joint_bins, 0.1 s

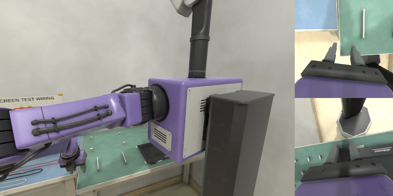R joints 74 62 64 127 59 81 -128, 238 -197 24, -40 8 -91, 18 98 0, 34. L joints 80 108 65 128 56 43 -7, 362 400 75, 40 -16 -90, -37 -93 0, 44. Torso joints 819. Base. Camera -275 425 538, 82 -53 -21, -54 -84 1

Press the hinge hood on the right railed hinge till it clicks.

129 129 128 129 128 129 128 121 128 128 128 128 128 128 128 119 128 128 128 128
